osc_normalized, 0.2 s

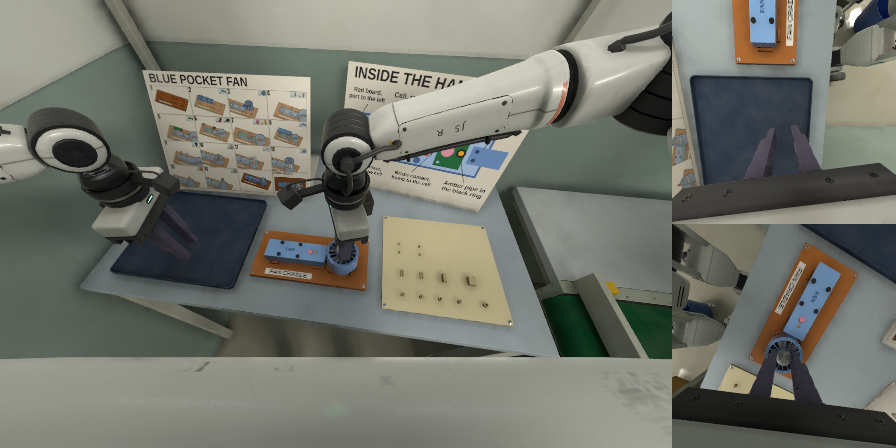R 377 -14 69, -1 0 -100, 98 20 0, 25. L 382 325 69, 0 0 -100, -100 -3 0, 29. Base. Head 0 55. Camera 142 0 494, 57 0 -82, 0 -100 0

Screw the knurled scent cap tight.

[0.002, 0.001, 0.000, 0.001, 0.000, -0.009, 0.37, 0.000, 0.000, 0.000, 0.000, 0.000, 0.000, 0.55, 0.000, 0.000, 0.000, 0.000, 0.000]
